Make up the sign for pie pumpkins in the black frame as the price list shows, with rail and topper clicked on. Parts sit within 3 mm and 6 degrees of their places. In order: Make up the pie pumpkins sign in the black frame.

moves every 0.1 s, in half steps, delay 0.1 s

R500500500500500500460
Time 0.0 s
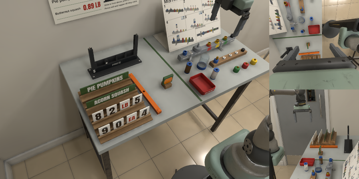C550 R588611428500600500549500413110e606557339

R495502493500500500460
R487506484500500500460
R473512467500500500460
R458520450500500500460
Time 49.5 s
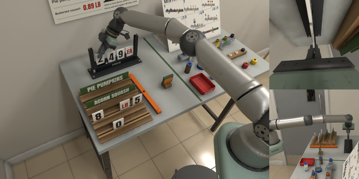C550 R459675452450582472548499412004e558619411

R500510500
R500510500
R500510500
hold
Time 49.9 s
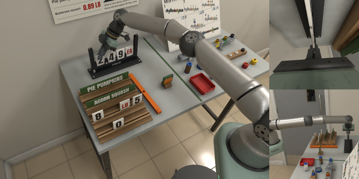C550 R459677452450582472548499412004e558620411

R500502500
hold
hold
R500500500499500502517
hold
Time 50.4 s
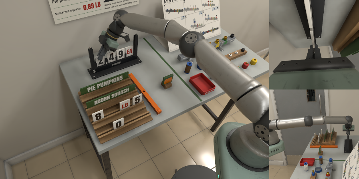C550 R459678452450582472548499412004e558620411

hold
hold
R500494500
R500484500
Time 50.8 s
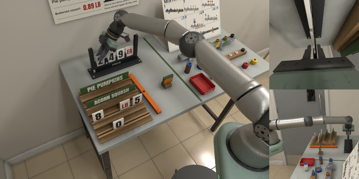C550 R459678452449581471548499412021e558621411

R503464497
R504442493
R512440479
R524458455e569438523
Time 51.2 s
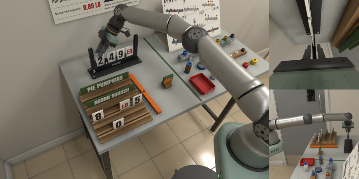C550 R459669450449581472548499412021e559615412

R534474437e585436523
R535484420e578432512
R529488408500500500503e563434502
R522486404e546440494
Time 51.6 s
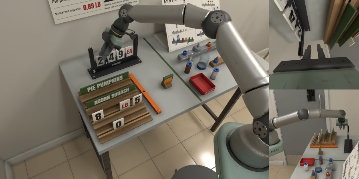C550 R466663435449581472548500412022e575601415

R512484406e529446487
R507490415e517454486
R507498428e510466488
R505514450e504484493
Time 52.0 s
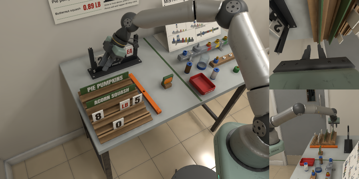C550 R469661416449582472548500412024e583589413

R501526470e497502500
R500524487501500498500e496506502
R501516496
R498510499
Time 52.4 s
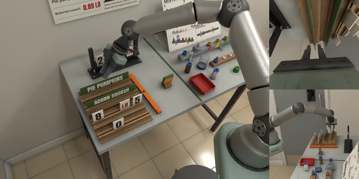C550 R469665410450582473548500412024e583587412

R499506502
hold
hold
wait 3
R500510500
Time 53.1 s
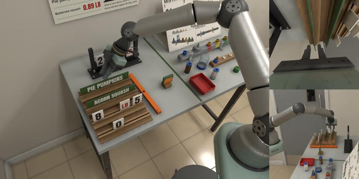C550 R469666410450582473548500412024e583588412

R501520498500498500500
R500532497
R500540500
R500540500
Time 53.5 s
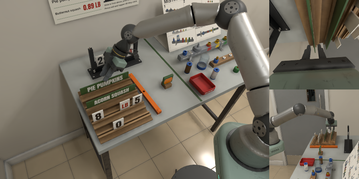C550 R469670410450582472549500413024e582590413

R500534500
R500526500
R500518500
hold
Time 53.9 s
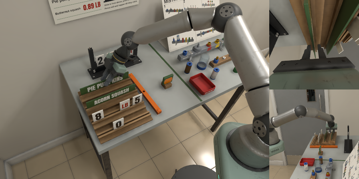C550 R469678410450582472549500413024e581594415

R500504500
R500502500500500500476
hold
hold
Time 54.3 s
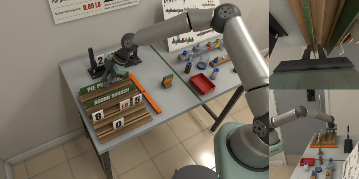C550 R469679410450582472549500413013e580594415

hold
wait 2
R500486500
R500470500
R500442500
